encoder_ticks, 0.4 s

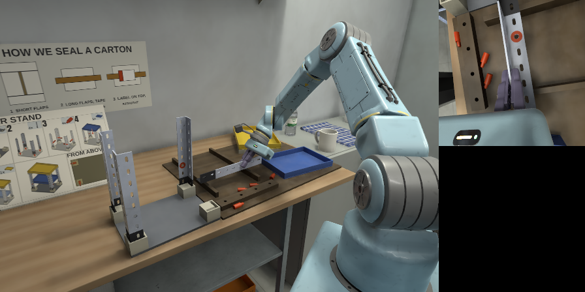R joints 63 54 27 97 9 59 35, 495 -262 70, 27 63 -73, 92 -39 1, 2. Torso joints 579. Base. Camera 90 480 480, 52 -77 -38, -83 -56 -1
2761,2667,2353,3157,2146,2719,2446,2,579,0,0,2048

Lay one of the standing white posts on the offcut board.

2771,2678,2368,3156,2133,2709,2457,0,579,0,0,2048
